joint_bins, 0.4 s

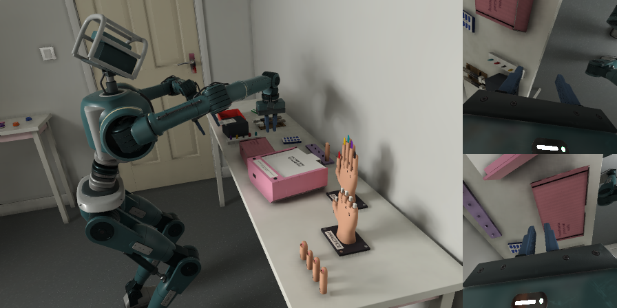R joints 107 11 -113 48 -61 84 -46, 611 -108 143, 1 8 -100, -98 20 1, 18. L joints 88 35 -79 126 74 -97 -5, 402 88 127, 36 -4 -93, -93 5 -36, 66. Torso joints 281. Base. Camera 50 -1334 662, 27 87 -42, 94 -33 -9

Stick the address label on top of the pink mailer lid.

128 128 128 128 128 128 128 42 128 128 128 128 128 128 128 154 128 115 127 143
